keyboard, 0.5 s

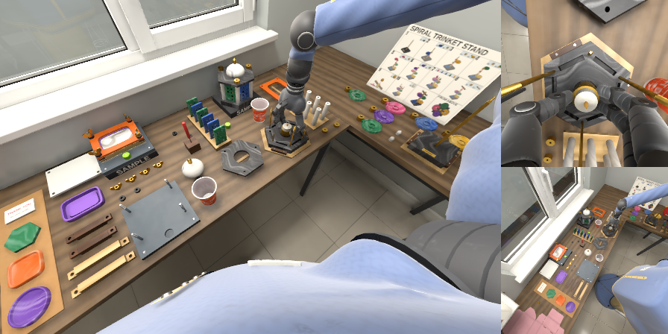R 153 580 593, 1 100 0, -63 1 77, 38, tips 0 -31 177, 15 30 178, -15 30 178. Base. Camera 648, 0 83 56, 100 0 0

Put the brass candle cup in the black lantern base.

> f11 x15
